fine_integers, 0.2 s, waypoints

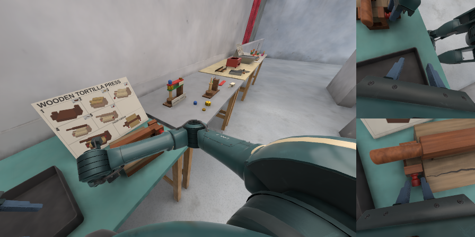R 448 33 59, 51 -3 -86, 19 -97 14, 27. L 364 227 116, -9 -55 -83, -99 16 0, 58. Base. Head -31 37. Camera 104 -46 495, 68 -42 -60, -52 -85 0
44826,3339,5940,29277,3397,7917,2737,36412,22719,11553,17102,-20078,5229,5777,0,0,0,-5497,6399

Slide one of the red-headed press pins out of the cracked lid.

45442,3196,4940,29292,3409,7900,2737,36353,22726,11546,17197,-20001,5276,5777,-45,10,-1,-5487,6399
